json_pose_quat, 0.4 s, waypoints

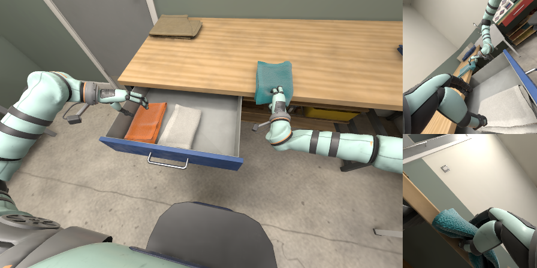R 657 -171 803, 84 0 -54, 54 0 84, 20, tips 13 25 104, 18 58 105, 3 58 105. L 454 312 872, 15 -30 -94, -42 84 -34, 53, tips 13 -6 105, 18 -72 105, 4 -72 105. Base. Head 12 46. Camera 205 17 1230, 47 14 -87, 19 -98 -5
{"right": {"position": [0.657, -0.171, 0.803], "rotation": [0.341, 0.619, 0.621, 0.339], "gripper": 0.020, "thumb": [0.013, 0.025, 0.104], "index": [0.018, 0.058, 0.105], "middle": [0.003, 0.058, 0.105]}, "left": {"position": [0.454, 0.312, 0.872], "rotation": [0.039, -0.227, 0.959, -0.167], "gripper": 0.053, "thumb": [0.013, -0.006, 0.105], "index": [0.018, -0.072, 0.105], "middle": [0.004, -0.072, 0.105]}, "base": [0.000, 0.000, 0.000], "head": [0.201, 0.800]}

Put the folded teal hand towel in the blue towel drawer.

{"right": {"position": [0.657, -0.170, 0.805], "rotation": [0.339, 0.620, 0.622, 0.338], "gripper": 0.010, "thumb": [0.014, 0.036, 0.101], "index": [0.018, 0.052, 0.103], "middle": [0.003, 0.055, 0.104]}, "left": {"position": [0.455, 0.312, 0.872], "rotation": [0.038, -0.227, 0.959, -0.167]}}
